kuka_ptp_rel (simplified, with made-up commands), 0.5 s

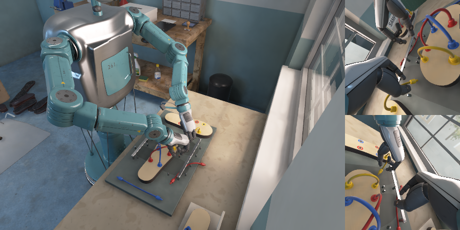R joints 91 45 -106 84 91 -31 -7, 578 -201 98, 0 0 -100, 71 70 0, 9, tips 15 30 125, 15 64 125, 7 43 74. L joints 73 3 -88 69 39 -54 38, 567 -65 61, 7 10 -99, -80 60 0, 9, tips 15 -30 124, 16 -64 125, 7 -44 74. Torso joints 295. Base. Camera 806 -745 817, -33 68 -65, 89 46 3

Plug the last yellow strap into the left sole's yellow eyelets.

R: GRIP(8.4)
L: PTP_REL {A1 -0.77, A2 -0.47, A3 -0.16, A4 -1.47, A5 -0.46, A6 1.10, A7 -0.32}
L: GRIP(8.9)
L: SET_thumb({thumb_x 0.0, thumb_y -1.2, thumb_z 0.0})
L: SET_index({index_x 0.0, index_y 1.0, index_z -0.1})
